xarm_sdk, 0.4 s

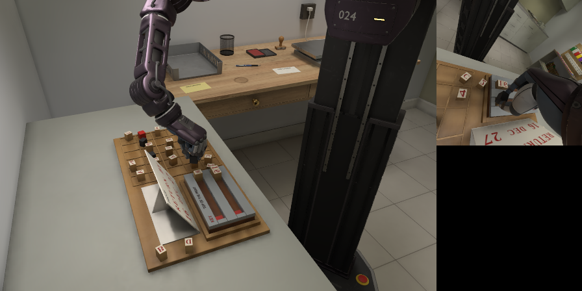R 338 -283 104, 1 -1 -100, -39 92 -1, 7, tips 13 24 104, 14 51 106, 5 37 53, -8 35 48, -18 34 43. Base. Camera 874 130 591, -70 -44 -56, -54 84 0
arm.set_servo_cartesian([338.1, -283.1, 104.3, -179.6, 0.1, -157.0])
arm.set_gripper_position(76)
arm.move_thumb(13.3, 24.4, 104.1)
arm.move_index(14.0, 51.3, 105.6)
arm.move_middle(5.3, 37.2, 53.1)
arm.move_ring(-8.2, 34.8, 47.5)
arm.move_little(-18.1, 33.8, 43.1)
base.move(0.0, 0.0, 0.0)

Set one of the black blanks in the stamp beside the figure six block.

arm.set_servo_cartesian([330.0, -215.4, 90.6, -179.6, -0.3, -127.7])
arm.set_gripper_position(0)
arm.move_thumb(15.5, 41.5, 98.2)
arm.move_index(16.3, 33.5, 98.4)
arm.move_middle(5.3, 38.2, 52.1)
arm.move_ring(-8.2, 34.9, 47.2)
arm.move_little(-18.1, 34.8, 43.2)
base.move(-0.1, 0.0, 0.0)
